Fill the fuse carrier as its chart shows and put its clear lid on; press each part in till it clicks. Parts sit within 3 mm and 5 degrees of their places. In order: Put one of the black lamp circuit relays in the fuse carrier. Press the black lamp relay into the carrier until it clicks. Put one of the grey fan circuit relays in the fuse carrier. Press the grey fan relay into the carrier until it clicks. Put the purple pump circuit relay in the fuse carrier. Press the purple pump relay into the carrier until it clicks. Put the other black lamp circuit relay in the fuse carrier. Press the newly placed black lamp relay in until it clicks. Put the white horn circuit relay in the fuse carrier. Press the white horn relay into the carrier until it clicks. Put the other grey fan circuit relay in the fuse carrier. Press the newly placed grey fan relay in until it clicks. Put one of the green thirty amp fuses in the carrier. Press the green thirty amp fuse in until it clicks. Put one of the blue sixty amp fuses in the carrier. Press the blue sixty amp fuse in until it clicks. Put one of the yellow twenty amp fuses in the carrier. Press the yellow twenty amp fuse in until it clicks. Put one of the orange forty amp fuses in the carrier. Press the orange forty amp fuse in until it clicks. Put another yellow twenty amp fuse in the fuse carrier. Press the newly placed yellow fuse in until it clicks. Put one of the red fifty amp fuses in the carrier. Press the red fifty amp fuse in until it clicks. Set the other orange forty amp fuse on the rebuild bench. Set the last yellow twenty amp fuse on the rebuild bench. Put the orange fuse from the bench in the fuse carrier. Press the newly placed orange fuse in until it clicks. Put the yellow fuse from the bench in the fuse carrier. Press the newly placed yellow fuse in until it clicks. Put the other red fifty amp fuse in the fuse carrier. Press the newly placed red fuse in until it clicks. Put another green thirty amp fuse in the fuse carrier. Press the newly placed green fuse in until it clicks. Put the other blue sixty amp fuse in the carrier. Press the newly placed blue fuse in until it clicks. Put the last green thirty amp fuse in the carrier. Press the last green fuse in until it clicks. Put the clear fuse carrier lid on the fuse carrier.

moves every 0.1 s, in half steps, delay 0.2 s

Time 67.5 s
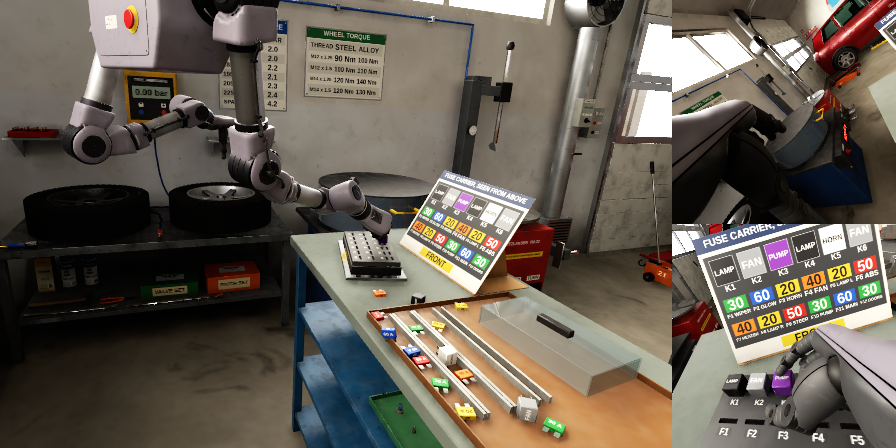C517 R536601570498569572599512491022t515521624i523571626m505544574r489540566l473538559e459540482 L417548614524588542437546438096t515512623i526395624m505394625r484394622l460398603e348537514

R498514498
R495518497
R495522491
R494524489i500502501
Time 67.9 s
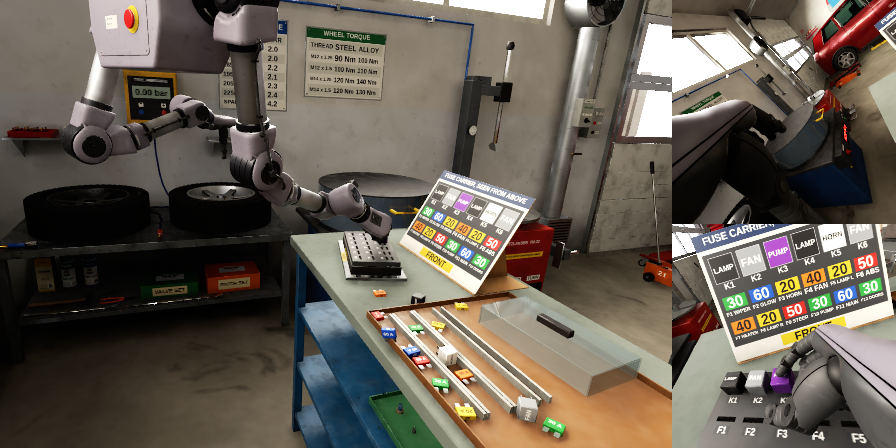C517 R536603570499569573599511491021t515521624i523570625m505544574r489540566l473538559e459540482 L417548614524588542437546438096t515512623i526395624m505394625r484394622l460398603e348537514

R493524493i500503501
R492520499i500504501
hold
R492516497
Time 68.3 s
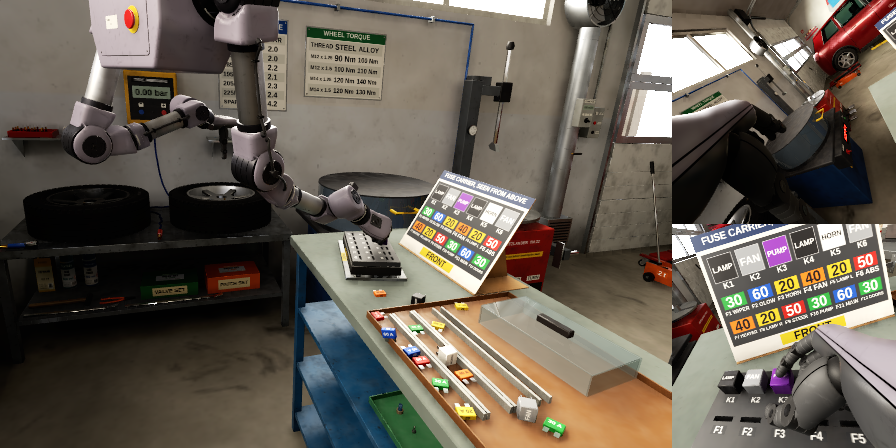C517 R536604569499568573599510492021t515521624i522569625m505544574r489540566l473538559e460541482 L417548614524588542437546438096t515512623i526395624m505394625r484394622l460398603e348537514

Ri501505501
hold
hold
R496496501t500498500i501508501
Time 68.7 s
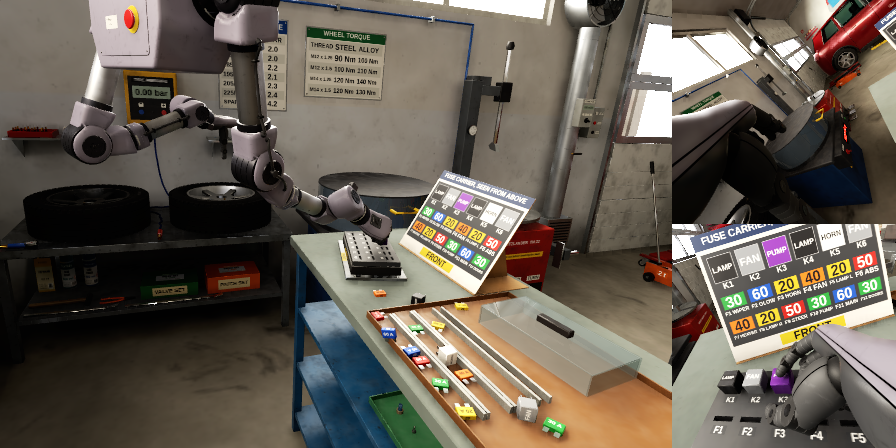C517 R536604569499568573599510491021t515521624i523570625m505544574r489540566l473538559e460541482 L417548614524588542437546438096t515512623i526395624m505394625r484394622l460398603e348537514

R498476502i501509502
R501454504
R504446499i500499500
R508458473492504499500i500495499
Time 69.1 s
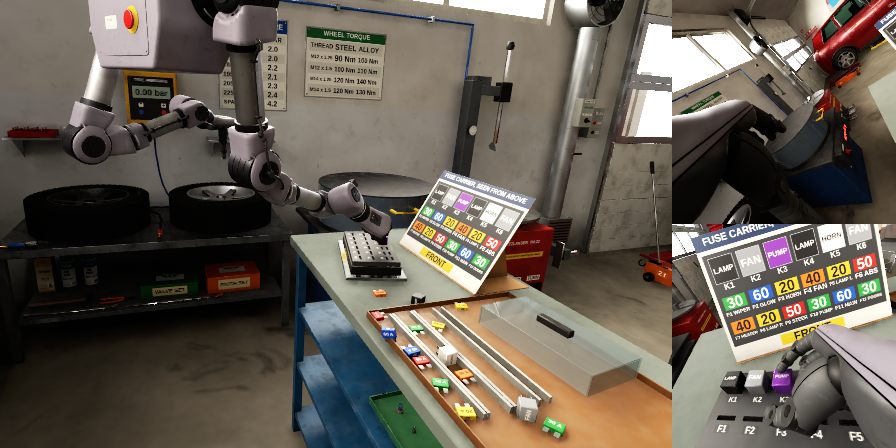C517 R536601569498569572599511491026t515520624i523578627m505544574r489540566l473538559e459541482 L417548614524588542437546438096t515512623i526395624m505394625r484394622l460398603e348537514

R516474441483508496500
R526492411475510496500
R533502392471512496500
R537514381465512497500
